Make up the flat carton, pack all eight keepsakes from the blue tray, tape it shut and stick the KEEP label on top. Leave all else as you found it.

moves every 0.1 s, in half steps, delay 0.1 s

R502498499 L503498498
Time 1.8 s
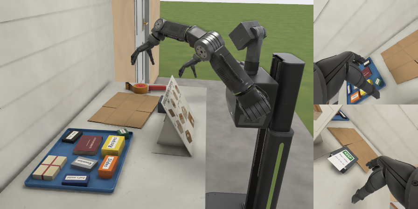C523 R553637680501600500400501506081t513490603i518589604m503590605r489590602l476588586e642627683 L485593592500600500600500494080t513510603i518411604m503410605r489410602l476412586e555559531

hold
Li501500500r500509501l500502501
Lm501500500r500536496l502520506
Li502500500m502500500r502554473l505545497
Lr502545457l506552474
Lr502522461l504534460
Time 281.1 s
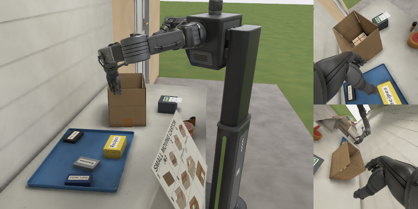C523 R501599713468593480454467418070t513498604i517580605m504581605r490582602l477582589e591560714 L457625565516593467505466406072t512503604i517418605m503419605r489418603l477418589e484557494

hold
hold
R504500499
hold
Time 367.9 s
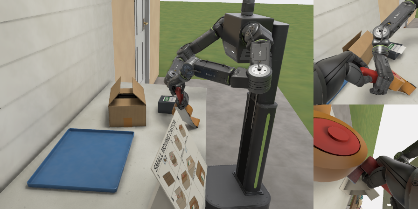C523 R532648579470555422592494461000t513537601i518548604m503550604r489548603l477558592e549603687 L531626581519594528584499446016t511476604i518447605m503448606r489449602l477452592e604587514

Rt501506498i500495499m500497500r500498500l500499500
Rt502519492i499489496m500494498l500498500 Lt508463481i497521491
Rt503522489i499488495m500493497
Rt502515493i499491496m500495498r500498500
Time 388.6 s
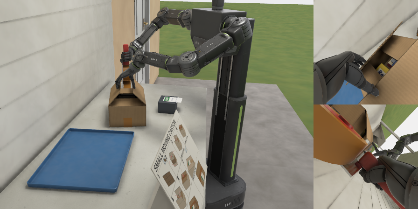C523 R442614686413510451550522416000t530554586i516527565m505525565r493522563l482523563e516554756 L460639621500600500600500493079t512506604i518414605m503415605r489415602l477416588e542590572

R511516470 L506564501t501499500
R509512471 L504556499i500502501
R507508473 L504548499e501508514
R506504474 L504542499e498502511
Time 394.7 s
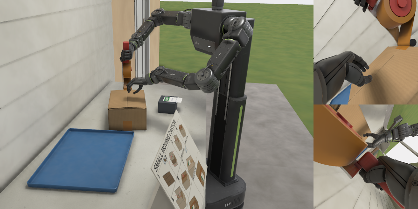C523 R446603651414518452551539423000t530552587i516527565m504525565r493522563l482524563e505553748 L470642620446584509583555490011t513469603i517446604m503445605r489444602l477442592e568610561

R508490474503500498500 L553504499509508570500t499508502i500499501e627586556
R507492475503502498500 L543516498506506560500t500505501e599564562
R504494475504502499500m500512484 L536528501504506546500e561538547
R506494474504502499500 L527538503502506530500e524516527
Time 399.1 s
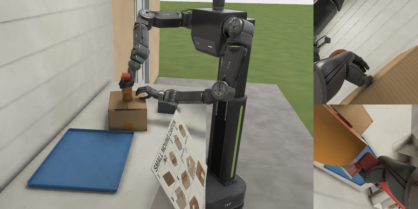C523 R455619571412540474546584470000t530552587i516527565m505525565r493522563l482523563e487550653 L478649621416552517551585490018t513475605i517445605m503445605r489444602l477442592e585622571

R506514456507500503500
R505510469504500502500m499512483
hold
hold
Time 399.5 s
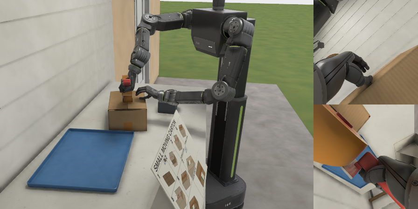C523 R456621565412540476546585475000t530552587i516527565m504525564r493522563l482523563e491554646 L478649621416552517551585490018t513475604i517445605m503445605r489444602l477442592e585622571

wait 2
Ri502512481 Lt499528500
Lt499527500
R497500502
R494500502
Lt499526500
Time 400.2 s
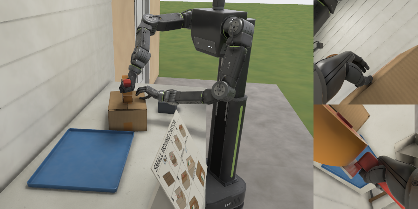C523 R456621565412540476546585475000t530552587i516527565m504525564r493522563l482523563e491554646 L478649621416552517551585490018t513475604i517445605m503445605r489444602l477442592e585622571

hold
hold
Rl501510474 Lt499525501
Rl500509474
R500502497 Lt499524501
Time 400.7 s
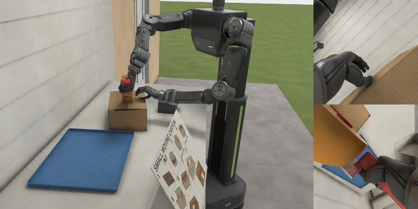C523 R455621565412540477546585475000t530552587i516527565m504525564r493522563l482524563e491554646 L478649621416552517551585490018t513475604i517445605m503445605r489444602l477442592e585622571

R501504487498500501500m500512484l500509474 L503508500
R502506476500500500500r500512475e518524480 L503506500
R505506466501498502500e523538471
R506506464e526540471
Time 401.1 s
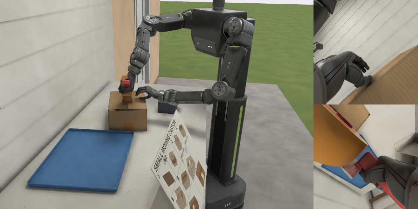C523 R455622563412541477546586476000t530552587i516527565m505525564r493522563l482524563e493557643 L478649621416552517551585490018t513475604i517445605m503445605r489444602l477442592e585622571

R506500464498500501500e529536472
R504494468498500501500e529524472
R505490472e526520474
R504492475t498511492e525516480 Lt499524501
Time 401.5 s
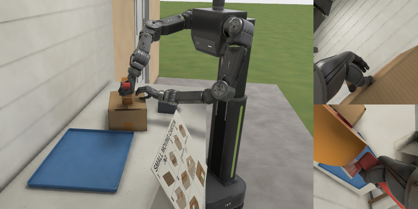C523 R456622557412541478546586477000t530552587i516527565m505525565r493522563l482524563e498562638 L478649621416552517551585490018t513476604i517445605m503445605r489444602l477442592e585621571

R503502480e524522478
R503514488e523526481
R503522498t498511492r499512475e515526489
R501526509e501524504 Lt498525500
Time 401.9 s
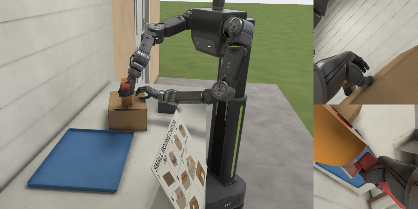C523 R456622553411541477545586477000t530552587i516527565m505525564r493522563l482524563e502565635 L478649621416552517551585490018t513476604i517445605m503445605r489444602l477442592e585622571

R500526520e485522521
R496522525t498511493e475520533
R494524529e469520539 Lt498524501
R494526526e472526540 Lt498523501
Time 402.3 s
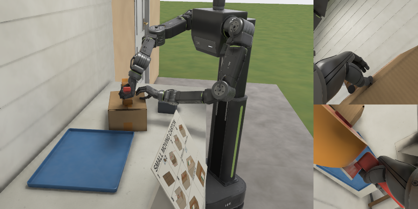C523 R456625556412542479545587481000t530552587i516526565m504525564r493522563l482524563e500568637 L478649621416552517551585490019t513477603i517445605m503445605r489444602l477442592e585622571

R496532518t498511493l500509474 Lt498522501
R495538511m501512484
R495540506480502500500t498511493 Lt499522501
R494532509473502500500t498511494e476536545
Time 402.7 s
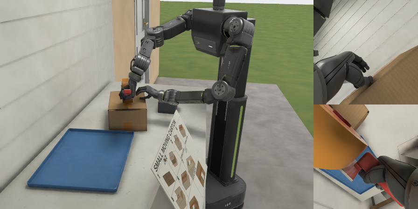C523 R456629560412542480546588484000t530550588i516526565m505525564r493522563l482524563e500570639 L478649621416552517551585490019t513476604i517445605m503445605r489444602l477442592e584621571

R492512520459502498500r500512475e450536581
R489492533446502497500i502514482l500508474
R486476542436502497500
R488472545433502496500
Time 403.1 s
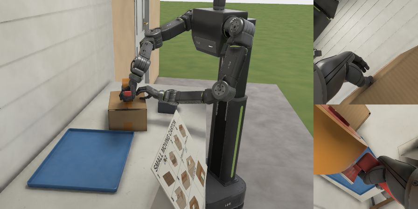C523 R456629563412542477547585477000t530547590i516525565m505525565r493522563l482525564e493572649 L478649620416552517551586490019t513477604i517445605m503445605r489444602l477442592e584621571

R489474543435502495500i502514483 Lt498521501
R489480535439502497500
R490492524449502497500
Rm500512483
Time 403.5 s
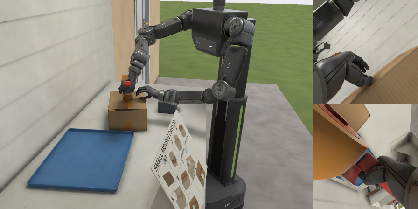C523 R455622569413539470548579462000t529546590i516525565m505525565r493522563l482526565e486572662 L478649621416552517551585490019t513477604i517445605m503445605r489444602l477442592e584621571

Rr501512475
hold
hold
R492516481458502500500i502515483
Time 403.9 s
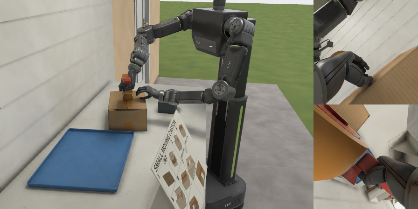C523 R455621571413538469549578460000t529546590i516525565m505525565r493522563l482526565e485572663 L478649621416552517551585490019t513477604i517445605m503445605r489444602l477442592e584621571

R493514466448502500500
R493500456438502500500i502515484
R495480459434504498500l499508472 L502508499
R497452482438504496500t500516491 L507496500
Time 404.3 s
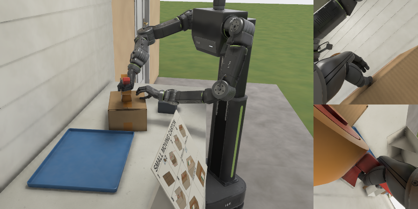C523 R454618565412532464546574451000t529545591i516526565m504525565r493522564l482527565e486573662 L478649621416552517551585490019t512477604i517445605m503445605r489444602l477442592e584621571

R500428510443502492500l500507472 L517482500t500520501
R500410537445502493500i503514483l500506472 L535470497t500519501
R497404561449500495500l499508472 L554464493t500515501
R494410588452500502500l500507473 L574464486t500509501
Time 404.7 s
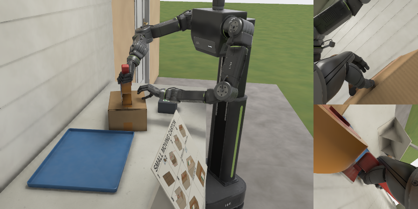C523 R454607568413529460549561438000t530549589i516528566m505525565r494522563l482526564e483572669 L481646620417553517552585490031t512489605i517445605m503445605r489444602l477442592e588622570

R495426610458500500500 L585466481t500501500
R496444624463500500500 L579474483t501486499
R493456623469500498500r499512475 L560482484t501483499
R494466605474500499500 L536490489t501486499
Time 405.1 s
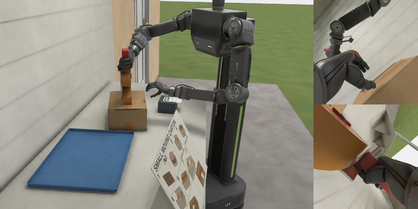C523 R452594587413519454549544425000t530550588i517528566m505525565r494522563l482526564e482575697 L495641617417553516552585490027t513485605i517445605m503445605r489444602l477442592e602621564

R496476580482498498500 Lt500492499
R500486547
Ri501512482
R505496506500500500500l499507473
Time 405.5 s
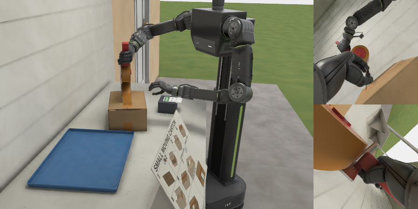C523 R451592597414515452550537421000t530550588i516528566m505525565r493522563l482526564e484575709 L497640616417553517552585490020t513477604i517445605m503445605r489444602l477442592e604621562

Rl499507474
Rr499512475l499507473
Rl500508474
Ri502512481m499511483
hold
R506498501503500498500l500507473 L502500503
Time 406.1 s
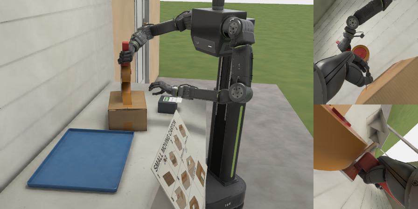C523 R451591598413515452550537421000t530550588i516528565m504525565r493522563l482525564e484575709 L497640616417553517552585490019t513477604i517445605m503445605r489444602l477442592e604621562

R507498500r499512475l500508474
Ri502511481l499507473
Rl500508474 L503500500
Rl499507473
Rl500508474
